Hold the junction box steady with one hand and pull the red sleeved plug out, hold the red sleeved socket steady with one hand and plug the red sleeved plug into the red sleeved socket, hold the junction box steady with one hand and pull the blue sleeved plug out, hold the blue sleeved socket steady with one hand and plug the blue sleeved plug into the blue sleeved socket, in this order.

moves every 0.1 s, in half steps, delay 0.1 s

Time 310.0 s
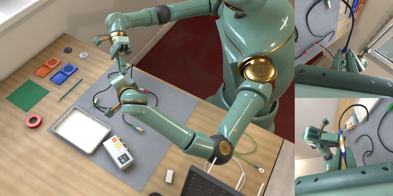C553 R481684416513538409463587531013e522688514 L475683409466544583457414527013e557685338

hold
hold
R500500496
R502500500
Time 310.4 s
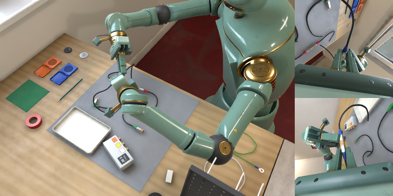C553 R481684416513538409463587531013e522688514 L475683409466544583457414527013e557685338

R502498504500502500500
R504498506502502500500
R504498506
R504498508
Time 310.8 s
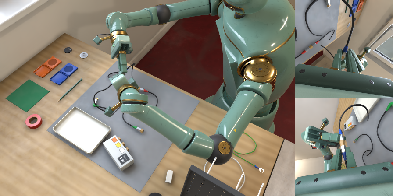C553 R481684417513539409463587532013e521688515 L476683410467543584457414527013e556685339

hold
hold
R502498502
hold
R502498502500500500516
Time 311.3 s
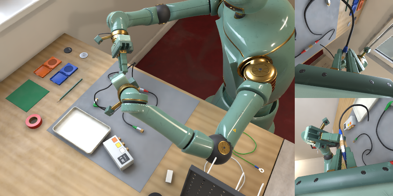C553 R482684418512539409463587532013e521689516 L476683411468543584457414527013e556685339

hold
hold
hold
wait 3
R502496508
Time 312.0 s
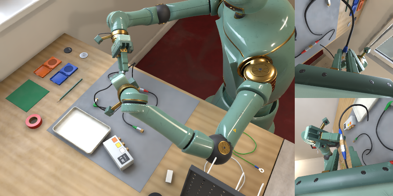C553 R482684418512539409463587532029e521689516 L476683410468543584457414527013e556685339

R502492518
R502488530502500500500 L504498500
R502486536 L510500500498498498500
R502486532504502502500 L528500496496494492500
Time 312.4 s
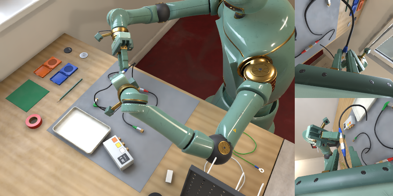C553 R482683422512540409463587533029e521688520 L476683410468543584457414527013e556685339

R502490522508502502500 L548500494496490484500
R502492510512502504500e498482500 L570498490494486478500
R502494502516504504500 L584500485492484474500
R502496498518504504500 L594502485492482470500
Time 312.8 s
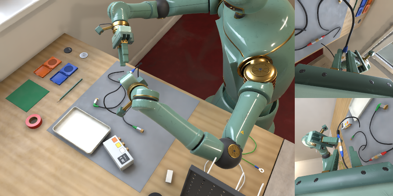C553 R482681427510545411463584538029e521686523 L486684409466550580445420526013e564682333

R502498498516504506500 L594504485490482468500
R500498500516504506500 L586508485490482468500
R500496500516504506500 L576514485492482470500
R502498498514504504500 L558526484492482470500
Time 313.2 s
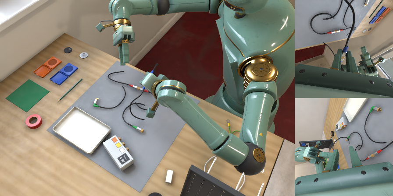C553 R482681426506556417461577550029e520680522 L505685406468563571425437522013e577677327

R500498500512504504500 L542540480490482468500
R498498500512504504500 L528548480490482468500
R500498500512504502500 L524552480490480470500
R502498498510504502500 L522554480490480470500
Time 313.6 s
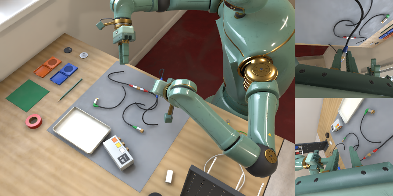C553 R481680426502564423461571558029e520675521 L515693401474574562411457514013e583676325

R502498498510504504500 L522554480490482470500
R500498500512502504500 L522554480490482470500
R500498500512502504500 L524552480490480470500
R502496500510504504500 L522550482492480472500
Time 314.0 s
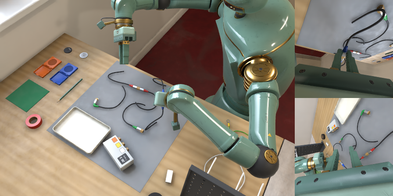C553 R481681426498570429461565565029e520670519 L519706397483583553402479502013e584677325

R502498500508504502500 L520548484492484474500
R500498500506502502500 L514540488494488480500
L510532494496492488500
R502498500502500500500 L506526496
